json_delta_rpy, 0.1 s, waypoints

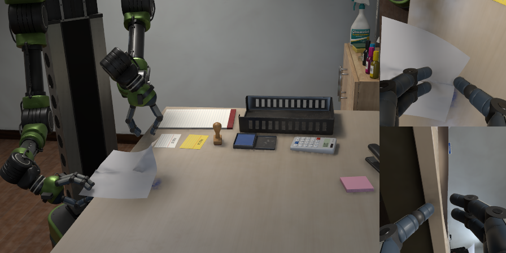R 649 -277 4, 68 74 0, 0 0 100, 22, tips 0 -21 146, 12 18 147, -12 19 147. L 603 -49 128, 0 0 -100, 59 81 0, 30, tips 0 24 146, 12 -23 147, -12 -23 146. Camera 1964 -700 714, -80 48 -36, 53 84 -6

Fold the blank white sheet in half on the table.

{"right": {"position": {"x": 0.2, "y": 0.1, "z": 0.0}, "grip": 0.04, "thumb": {"thumb_x": 0.0, "thumb_y": 8.0, "thumb_z": 0.0}, "index": {"index_x": 0.0, "index_y": -9.4, "index_z": 0.0}, "middle": {"middle_x": 0.0, "middle_y": -9.4, "middle_z": 0.0}}, "left": {"position": {"x": 0.1, "y": -0.1, "z": -0.1}, "rotation": {"roll": 0.1, "pitch": 0.1, "yaw": -0.3}, "thumb": {"thumb_x": 0.0, "thumb_y": 0.2, "thumb_z": 0.1}, "index": {"index_x": 0.0, "index_y": 0.9, "index_z": -0.8}, "middle": {"middle_x": 0.0, "middle_y": 0.1, "middle_z": 0.2}}}
